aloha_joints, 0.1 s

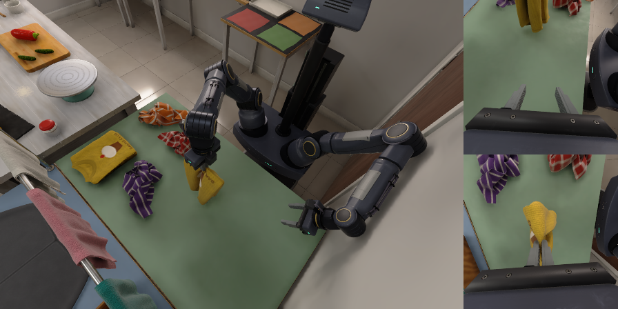R joints -20 44 23 44 -33 106 123, 533 -51 1070, 1 0 -100, -100 0 -1, 4. L joints 69 17 58 97 4 71 -95, 420 269 948, 11 -61 -79, -98 -18 0, 60. Torso joints 397. Base. Camera 771 218 1747, -43 -29 -86, -65 75 7
[1.204, 0.304, 1.011, 1.701, 0.075, 1.231, -1.656, 0.55, -0.353, 0.760, 0.408, 0.763, -0.575, 1.852, 2.151, 0.04, 0.397, 0.000, 0.000, 0.000]

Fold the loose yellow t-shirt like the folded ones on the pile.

[1.202, 0.316, 1.008, 1.698, 0.071, 1.231, -1.657, 0.55, -0.357, 0.767, 0.407, 0.756, -0.577, 1.855, 2.152, 0.03, 0.398, 0.000, 0.000, 0.000]
